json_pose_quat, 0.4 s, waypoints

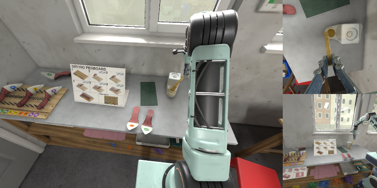R 642 -95 265, 6 -16 -99, 100 8 5, 13. Base. Head 6 49. Camera -3 143 762, 66 7 -75, 10 -99 0
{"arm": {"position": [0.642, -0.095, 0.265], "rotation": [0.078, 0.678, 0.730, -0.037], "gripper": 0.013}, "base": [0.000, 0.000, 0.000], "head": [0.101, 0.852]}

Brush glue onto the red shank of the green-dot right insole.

{"arm": {"position": [0.581, -0.126, 0.229], "rotation": [-0.018, 0.700, 0.709, 0.081], "gripper": 0.010}, "head": [0.098, 0.850]}
